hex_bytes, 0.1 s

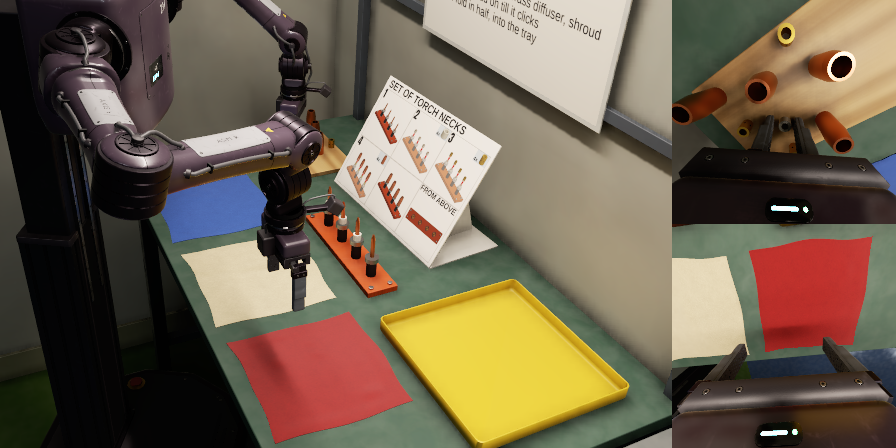R -61 809 1054, 0 100 0, 41 0 -91, 110. L -85 940 1880, 0 100 0, -19 0 -98, 28. Base. Camera 970, 2 54 84, 100 -3 0

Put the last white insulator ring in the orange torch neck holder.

8008008008008008000008057F681D800800800BDD800800800
